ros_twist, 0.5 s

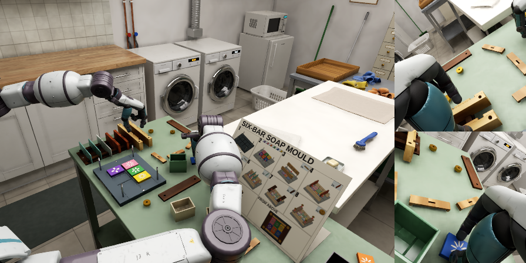R 914 -138 30, 0 0 -100, 71 71 0, 8, tips 21 37 153, 23 77 155, 9 54 90. L 841 156 111, -1 -2 -100, -97 26 0, 26, tips 21 -26 153, 22 -90 155, 9 -54 93. Base. Camera 116 -646 728, 72 46 -52, 56 -83 4

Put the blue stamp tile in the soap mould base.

right_twist: {linear: {x: 0.000, y: 0.000, z: 0.000}, angular: {x: 0.00, y: 0.00, z: 0.00}}
right_gripper: {position: 0.000}
right_thumb: {thumb_x: 0.000, thumb_y: 0.000, thumb_z: 0.000}
right_index: {index_x: 0.000, index_y: 0.000, index_z: 0.000}
right_middle: {middle_x: 0.000, middle_y: 0.001, middle_z: -0.011}
left_twist: {linear: {x: 0.108, y: 0.081, z: 0.042}, angular: {x: 0.03, y: 0.00, z: -0.01}}
left_gripper: {position: 0.026}
left_thumb: {thumb_x: 0.000, thumb_y: 0.000, thumb_z: 0.000}
left_index: {index_x: 0.000, index_y: 0.000, index_z: 0.000}
left_middle: {middle_x: 0.000, middle_y: 0.000, middle_z: 0.000}
cmd_vel: {linear: {x: 0.000, y: 0.000}, angular: {z: 0.000}}
